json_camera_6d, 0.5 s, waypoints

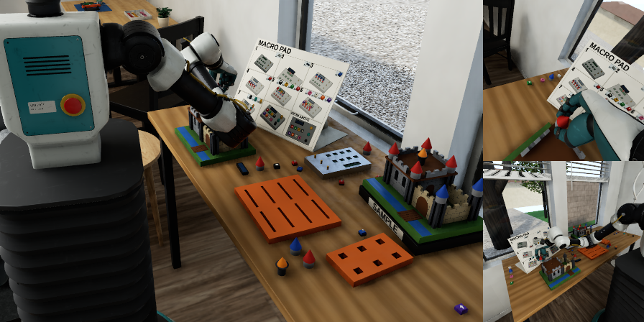R -80 -244 1594, -13 79 60, 62 -42 67, 17, tips 16 30 125, 24 61 126, 6 64 125, -10 43 56, -22 41 51. Base. Camera 728, 0 -87 -50
{"arm": {"position": [-0.080, -0.244, 1.594], "rotation": [-0.778, -0.457, 0.432, 0.616, -0.416, 0.669], "gripper": 0.017, "thumb": [0.016, 0.030, 0.125], "index": [0.024, 0.061, 0.126], "middle": [0.006, 0.064, 0.125], "ring": [-0.010, 0.043, 0.056], "little": [-0.022, 0.041, 0.051]}, "base": [0.000, 0.000, 0.000]}

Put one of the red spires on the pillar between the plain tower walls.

{"arm": {"position": [-0.085, -0.234, 1.591], "rotation": [-0.796, -0.440, 0.416, 0.592, -0.421, 0.687], "gripper": 0.002, "thumb": [0.017, 0.038, 0.123], "index": [0.024, 0.057, 0.125], "middle": [0.006, 0.060, 0.123], "ring": [-0.011, 0.042, 0.057], "little": [-0.021, 0.041, 0.052]}, "base": [0.000, 0.000, 0.000]}
